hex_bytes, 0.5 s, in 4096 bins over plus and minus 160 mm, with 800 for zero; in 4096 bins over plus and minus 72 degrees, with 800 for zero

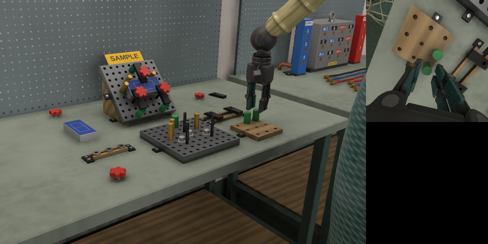R 274 414 1265, 1 100 1, -81 0 59, 33. Base. Camera 489, 1 36 93, 100 -3 0

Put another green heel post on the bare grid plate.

7FD7FE8F7800800800B3F800800800
